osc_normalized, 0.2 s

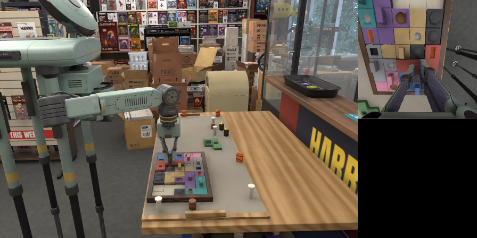R 529 -200 61, 1 0 -100, -100 1 -1, 11. Base. Camera 565 -1132 550, 0 94 -34, 100 -1 -2

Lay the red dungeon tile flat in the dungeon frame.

[0.000, 0.003, -0.024, 0.000, 0.000, 0.000, 0.99, 0.000, 0.000, 0.000]
